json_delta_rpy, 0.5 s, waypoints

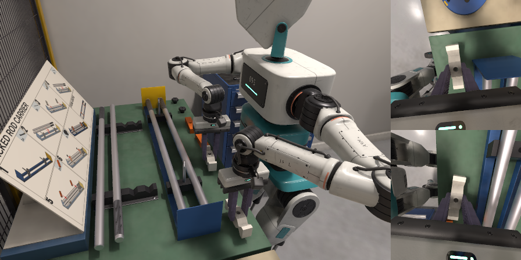R 290 6 48, 1 0 -100, 100 -4 1, 30. L 287 306 53, 0 0 -100, 100 9 0, 30. Base. Camera 544 814 670, -20 -83 -51, -97 23 2

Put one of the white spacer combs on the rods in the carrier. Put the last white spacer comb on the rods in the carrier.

{"right": {"position": {"x": 56.7, "y": -138.8, "z": 64.8}, "rotation": {"roll": -0.2, "pitch": 0.1, "yaw": -31.4}, "grip": 0.00}, "left": {"position": {"x": 39.3, "y": -54.8, "z": 98.8}, "rotation": {"roll": 0.1, "pitch": 0.0, "yaw": 27.7}, "grip": 0.15}}
